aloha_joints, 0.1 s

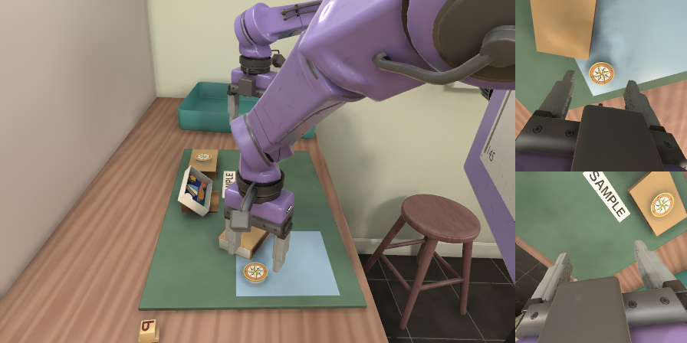R joints 115 35 62 83 -38 -97 -9, 574 -191 150, 0 1 -100, 98 -18 0, 90. L joints 132 18 35 108 -37 -57 -31, 467 118 59, 0 0 -100, -98 18 0, 71. Torso joints 687. Base. Camera 359 533 466, 23 -83 -51, -96 -29 5
[2.308, 0.318, 0.610, 1.877, -0.642, -0.994, -0.539, 0.76, 2.015, 0.606, 1.089, 1.441, -0.662, -1.688, -0.166, 0.96, 0.687, 0.000, 0.000, 0.000]

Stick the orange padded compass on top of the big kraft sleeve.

[2.309, 0.318, 0.609, 1.878, -0.643, -0.994, -0.539, 0.73, 2.011, 0.606, 1.083, 1.411, -0.663, -1.696, -0.191, 0.96, 0.687, 0.000, 0.000, 0.000]
